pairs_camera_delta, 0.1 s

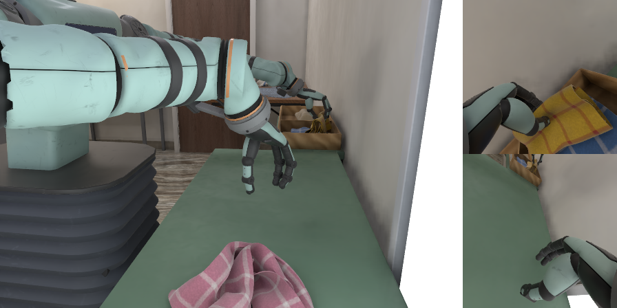R 53 47 558, -3 97 26, 80 -13 59, 46, tips 13 10 104, 18 69 105, 3 69 105. L 288 -112 1133, 27 93 24, -95 22 23, 3, tips 12 -34 103, 18 -50 105, 3 -51 104. Base. Camera 297, -1 -96 -29

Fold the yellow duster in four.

R: position x=+0 y=+0 z=+0 grip=-1 thumb thumb_x=+0 thumb_y=+1 thumb_z=+0 index index_x=+0 index_y=+0 index_z=+0 middle middle_x=+0 middle_y=+0 middle_z=+0 | L: position x=+0 y=+0 z=+0 rotation rx=-1.5 ry=+0.0 rz=+0.1 grip=-3 thumb thumb_x=+2 thumb_y=-6 thumb_z=-2 index index_x=+0 index_y=+5 index_z=-2 middle middle_x=+0 middle_y=+2 middle_z=-1 | base forward=+0 left=+0 turn_left=+0.0
